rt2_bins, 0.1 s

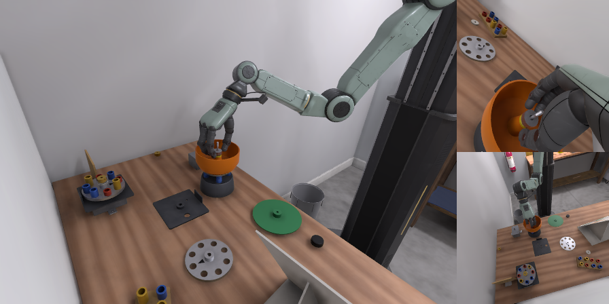R 698 -85 1015, 0 -1 -100, 93 36 0, 35, tips 19 29 148, 31 83 150, 8 83 149, -13 48 79. Base. Camera 922 596 1401, -31 -82 -48, -94 34 3

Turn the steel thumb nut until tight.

0 128 128 128 128 128 157 177 128 128 128 128 128 128 128 128 128 128 128 128 128 128 128
